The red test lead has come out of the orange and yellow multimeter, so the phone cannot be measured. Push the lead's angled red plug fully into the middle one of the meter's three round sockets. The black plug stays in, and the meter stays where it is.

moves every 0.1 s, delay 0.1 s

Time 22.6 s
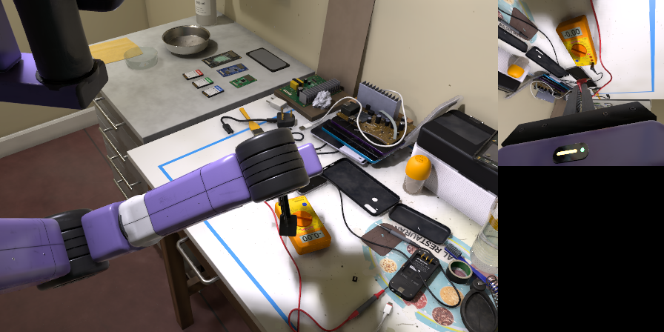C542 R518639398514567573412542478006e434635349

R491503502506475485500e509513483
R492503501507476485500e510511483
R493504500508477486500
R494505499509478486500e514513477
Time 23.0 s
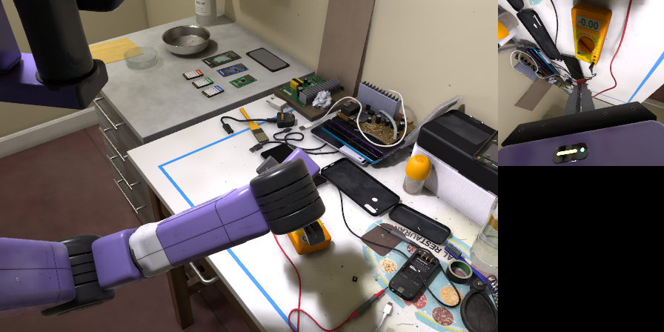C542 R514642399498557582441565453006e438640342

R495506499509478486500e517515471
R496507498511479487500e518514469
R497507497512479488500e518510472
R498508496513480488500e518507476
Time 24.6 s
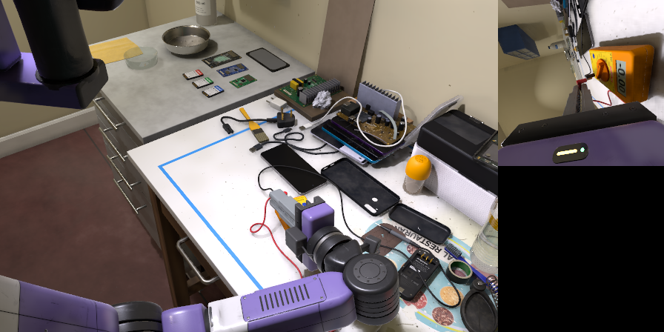C542 R512652397455521587506598480006e460645320

R499500500e501502496
R499502500e502502494
R499504500500500499500e502501495
R499503501e501500497
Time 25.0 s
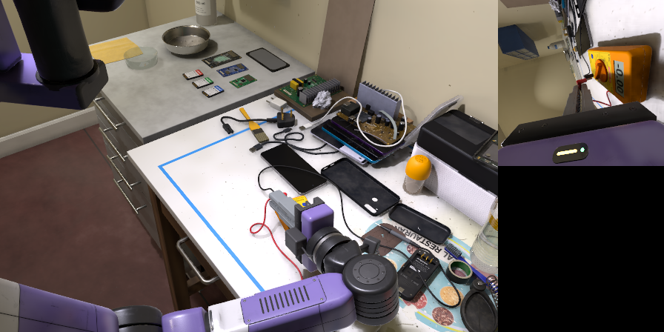C542 R512653397454521586507598480006e461646318

R499503500e502501496
R500503500e502501495
R500503499500500500500e502501496
R499502499e501501496
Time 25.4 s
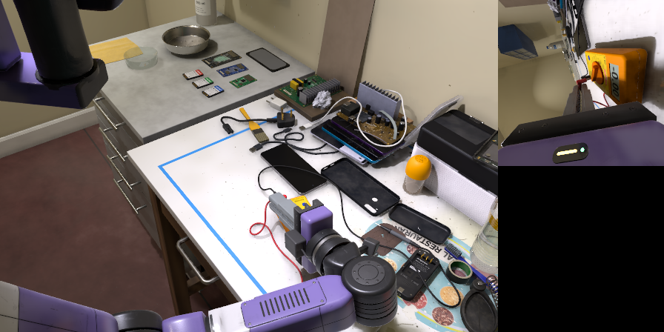C542 R512656397454521586507598480006e461646316

R499502499e501501496
R499502500498500499500e502501496
R499502500496500499500e502501497
Re501501498
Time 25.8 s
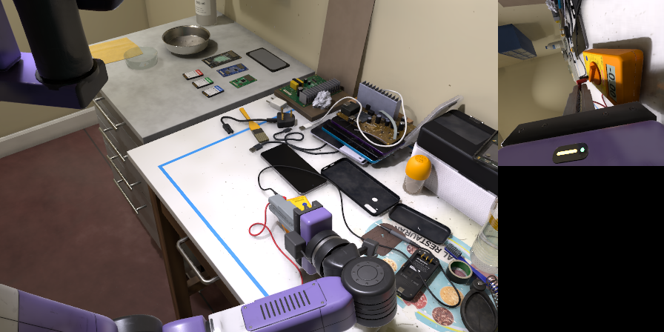C542 R512656397454524586508597477006e462646314

R499501500
R499501500499500500500
hold
hold
R499502500498500499500
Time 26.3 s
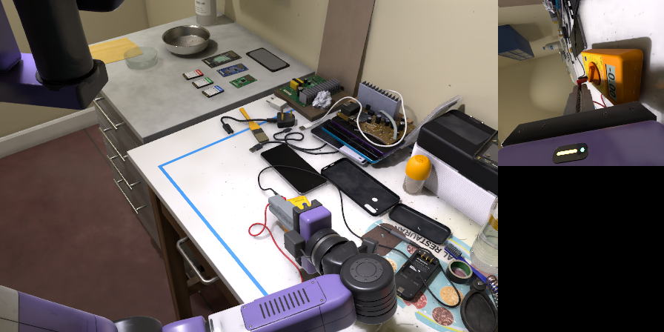C542 R512657397455525586509597477006e462647314

R499505500497500499500
R500506499495500499500
R500507499493500498500
R500508499490500497500
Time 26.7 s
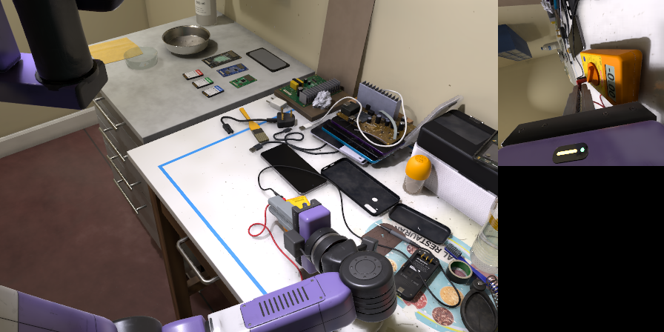C542 R512658398455530584511595472006e462646314

R500507499487501496500e504499497
R500505499484501495500e505498497
R500505499483501495500e507497500
R500505499482500495500e509496502
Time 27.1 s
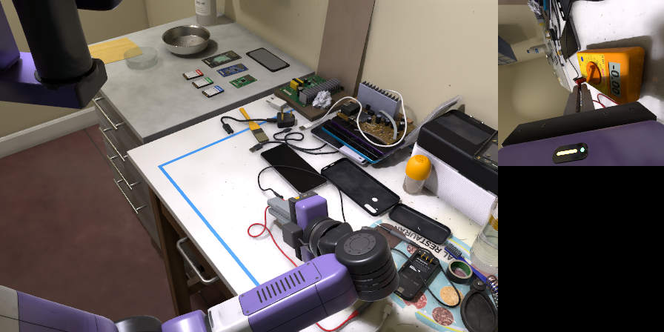C542 R512659398457546578516589457005e464645314

R501505499482500494500e511495501
R501504499482501494500e512494501
R501504499483501495500e511494502
R501504499489501497500e507496502
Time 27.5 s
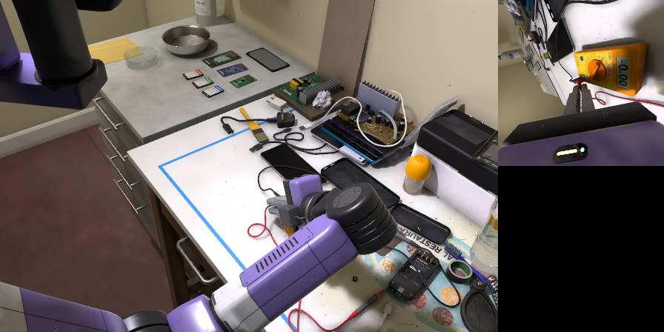C542 R512659398462566564523574437006e469643315

hold
hold
R500501499
R500498499498501499514
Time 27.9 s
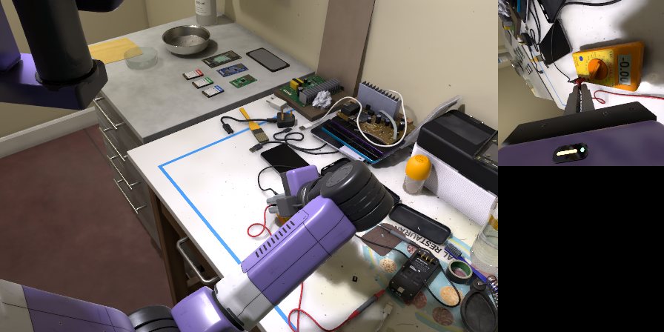C542 R512659397463570561524570433005e470642315

R500498499499500499510e503499497
R500498499499500500500
hold
hold
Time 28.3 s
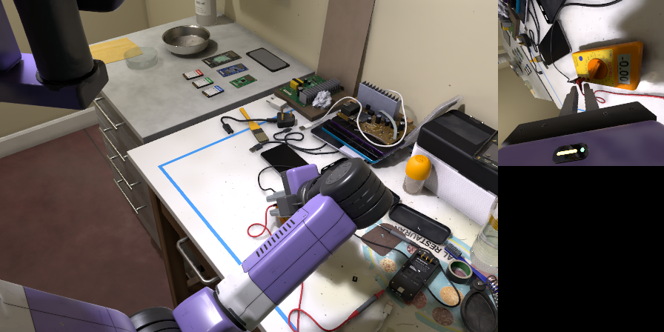C542 R512659397463571560524569432015e470642314

R500497498
R501495497
R503492495e505498494
R504489492500500500505e508498491
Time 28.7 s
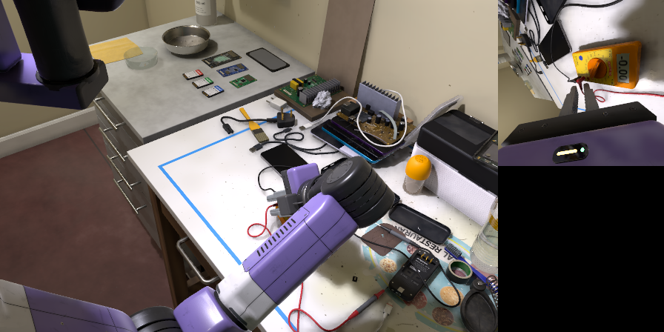C542 R513657396463572560524569432015e472642313

R507484488e511496491
R508479485501500500515e513495490
R509477485e515493489
R508477486500500500505e516492490
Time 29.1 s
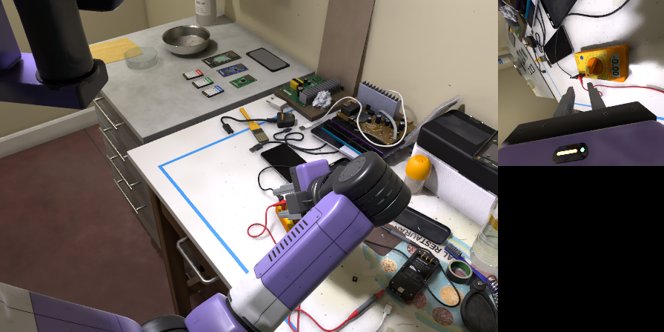C542 R516649391464571560524570432030e477640309

R506481490e514493493
R503487493e509495495
R501493496e505497497
hold
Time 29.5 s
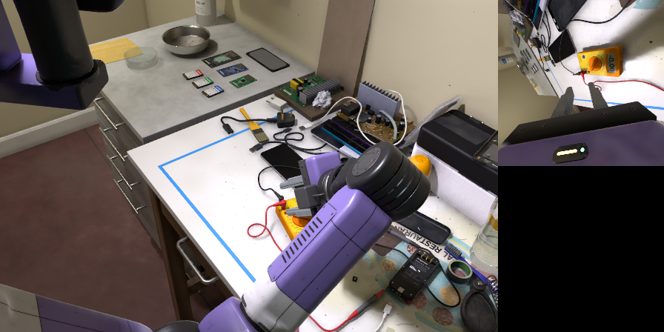C542 R518644387464571560524569432035e481637306

hold
hold
R500498500
hold
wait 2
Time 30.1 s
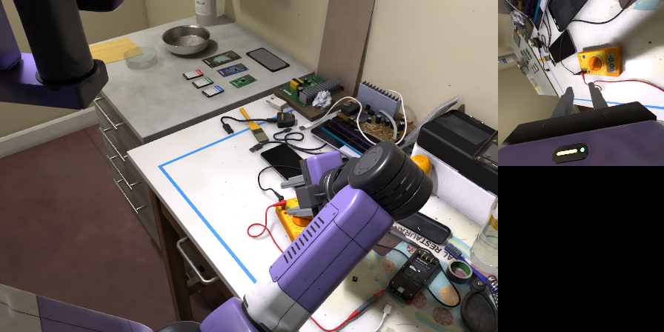C542 R518644388464571560524569432035e481637306

hold
hold
hold
hold
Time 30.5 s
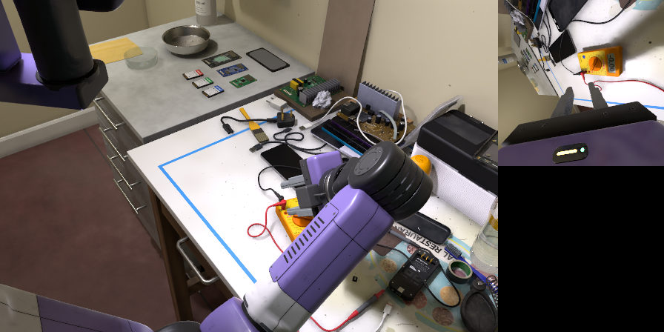C542 R518644388464571560524569432035e481637306

hold
hold
hold
hold
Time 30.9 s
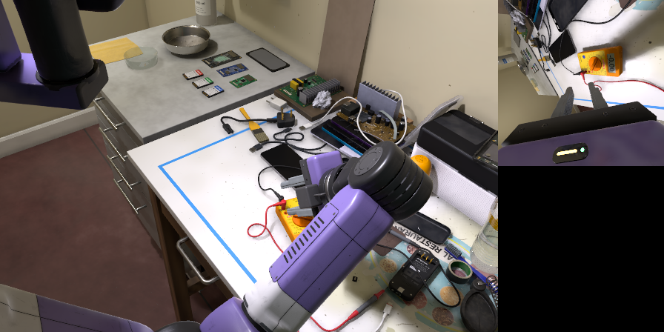C542 R518644388464571560524569432035e481637306

done
